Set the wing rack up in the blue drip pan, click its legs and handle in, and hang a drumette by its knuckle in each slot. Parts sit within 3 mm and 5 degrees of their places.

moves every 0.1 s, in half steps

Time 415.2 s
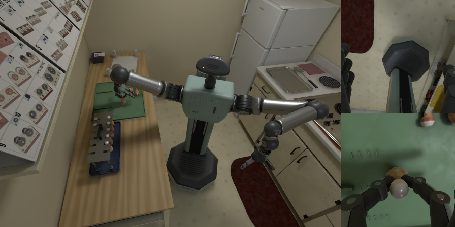C547 R403755533500598517598497518007t500486644i523590638m500511647r477590639e434650460 L629744375501600499403501475126t500576645i523426647m500426647r477426647e691663410

R507500479512500502500
hold
R502500501
hold
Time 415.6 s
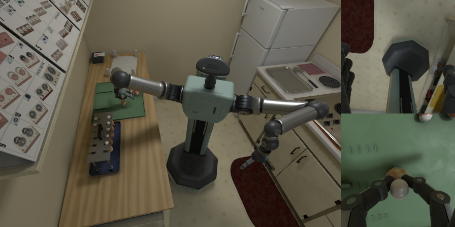C547 R404755530499597523598497518007t500487644i523590638m500511647r477591638e436651454 L629744375501600499403501475126t500576645i523426647m500426647r477426647e691663410

hold
Rt500501500m500498499
Rt500499500m500499500
Rm500501500
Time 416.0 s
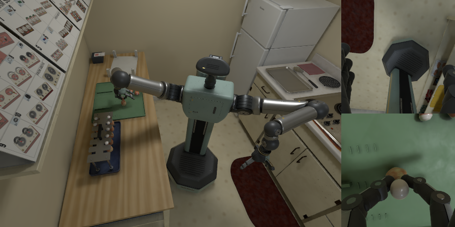C547 R404755530499597523598497518008t500486644i523590638m500512647r477591638e436651453 L629744375501600499403501475126t500576645i523426647m500426647r477426647e691663410

Rt500499500m500501500
Rt500499500m500502500
Rt500498500
Rt500495500i500501500m500505500r500501500
